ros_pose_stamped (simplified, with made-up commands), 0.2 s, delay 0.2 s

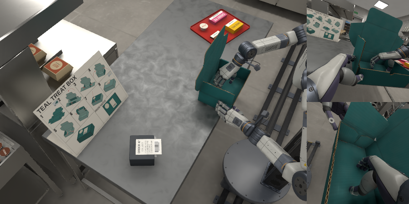R 392 -45 857, 0 0 -100, 46 89 0, 66, tips 15 6 124, 21 87 125, 4 87 125, -12 88 122, -27 91 109. L 297 110 898, 35 -78 -51, -94 -26 -23, 67, tips 17 -37 125, 22 -119 118, 4 -118 124, -14 -117 118, -28 -103 103. Base. Camera 229 964 2010, 31 -50 -81, -85 -53 0
right_pose: {position: {x: 0.3917, y: -0.0455, z: 0.8570}, orientation: {x: 0.236, y: 0.972, z: 0.001, w: 0.002}}
right_gripper: {position: 0.0662}
right_thumb: {thumb_x: 0.0153, thumb_y: 0.0059, thumb_z: 0.1244}
right_index: {index_x: 0.0213, index_y: 0.0871, index_z: 0.1252}
right_middle: {middle_x: 0.0040, middle_y: 0.0869, middle_z: 0.1248}
right_ring: {ring_x: -0.0120, ring_y: 0.0882, ring_z: 0.1217}
right_little: {little_x: -0.0275, little_y: 0.0905, little_z: 0.1088}
left_pose: {position: {x: 0.2974, y: 0.1103, z: 0.8984}, orientation: {x: 0.658, y: -0.569, z: 0.447, w: 0.210}}
left_gripper: {position: 0.0670}
left_thumb: {thumb_x: 0.0174, thumb_y: -0.0367, thumb_z: 0.1247}
left_index: {index_x: 0.0215, index_y: -0.1189, index_z: 0.1181}
left_middle: {middle_x: 0.0040, middle_y: -0.1183, middle_z: 0.1238}
left_ring: {ring_x: -0.0141, ring_y: -0.1169, ring_z: 0.1179}
left_little: {little_x: -0.0281, little_y: -0.1032, little_z: 0.1029}
base: {forward: 0.0000, left: 0.0000, turn_left: 0.000}

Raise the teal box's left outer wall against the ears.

right_pose: {position: {x: 0.3907, y: -0.0472, z: 0.8509}, orientation: {x: 0.236, y: 0.972, z: 0.003, w: 0.001}}
right_gripper: {position: 0.0649}
right_thumb: {thumb_x: 0.0153, thumb_y: 0.0068, thumb_z: 0.1247}
right_index: {index_x: 0.0214, index_y: 0.0872, index_z: 0.1252}
right_middle: {middle_x: 0.0039, middle_y: 0.0869, middle_z: 0.1251}
right_ring: {ring_x: -0.0120, ring_y: 0.0876, ring_z: 0.1216}
right_little: {little_x: -0.0275, little_y: 0.0906, little_z: 0.1090}
left_pose: {position: {x: 0.2991, y: 0.1096, z: 0.9017}, orientation: {x: 0.610, y: -0.593, z: 0.510, w: 0.125}}
left_gripper: {position: 0.0671}
left_thumb: {thumb_x: 0.0183, thumb_y: -0.0367, thumb_z: 0.1249}
left_index: {index_x: 0.0215, index_y: -0.1182, index_z: 0.1190}
left_ring: {ring_x: -0.0142, ring_y: -0.1171, ring_z: 0.1174}
left_little: {little_x: -0.0284, little_y: -0.1047, little_z: 0.1026}
